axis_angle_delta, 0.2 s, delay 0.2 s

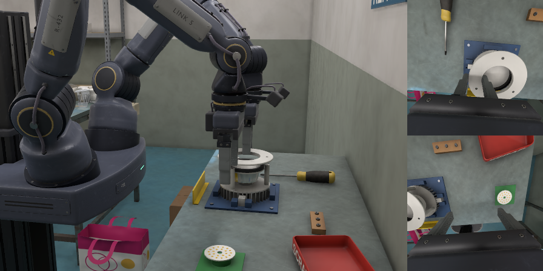R 443 -187 142, 0 1 -100, -1 -100 -1, 105. L 458 74 113, 0 1 -100, -1 -100 -1, 32. Base. Camera 543 -1013 415, -17 95 -24, 98 18 0

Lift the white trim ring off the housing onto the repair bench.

right position: 0.5 7.4 0.3
left position: 0.7 4.5 0.8; rotation: -0.98 -0.02 0.18 0.1; gripper: 2.8
